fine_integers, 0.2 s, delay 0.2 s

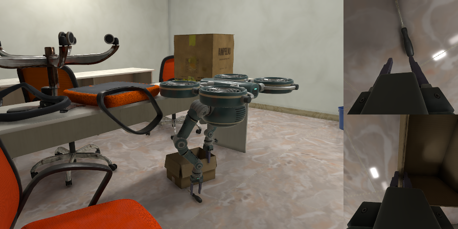R 259 -172 178, -1 1 -100, 97 -23 -1, 11. L 107 131 87, 13 -6 -99, -42 -91 0, 46. Camera -1031 1351 1075, 72 -64 -25, -67 -74 -1
25911,-17186,17766,-24557,-19463,3,1136,10737,13127,8706,30332,-6662,2146,4630

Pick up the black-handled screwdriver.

24068,-24862,17820,-24503,-19734,-7,840,10754,12936,8688,30327,-6660,2144,4630
